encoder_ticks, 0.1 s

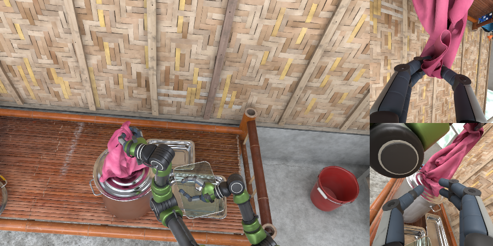R joints -38 33 102 57 -98 11, 482 316 424, 21 98 -3, 70 -13 70, 30, tips 0 -24 146, 12 23 146, -12 23 147. L joints 30 64 117 -36 -107 -108, 580 562 678, 83 37 -42, -39 92 3, 1, tips 0 11 147, 12 -7 147, -12 -7 148. Torso joints 297. Camera -176 384 1783, 60 -3 -80, 4 -100 7
1621,2426,3208,2699,932,2176,30,0,-24,146,12,23,146,-12,23,147,2386,2773,3376,1635,825,820,1,0,11,147,12,-7,147,-12,-7,148,297

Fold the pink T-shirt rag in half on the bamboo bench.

1621,2426,3209,2699,931,2176,30,0,-24,146,12,23,146,-12,23,147,2378,2849,3322,1607,829,831,0,0,-22,126,12,18,134,-12,20,133,297
